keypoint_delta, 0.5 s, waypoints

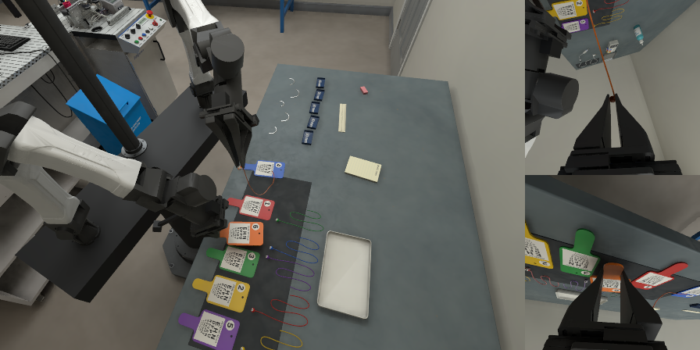R -168 668 288, 53 85 -2, -1 3 100, 25. L -71 422 333, 5 41 -91, 97 -24 -5, 8. Camera 1517, -5 81 58, 100 6 0

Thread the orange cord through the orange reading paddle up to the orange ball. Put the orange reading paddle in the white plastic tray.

R496490469498505530485506508 L489452497506471493522467488
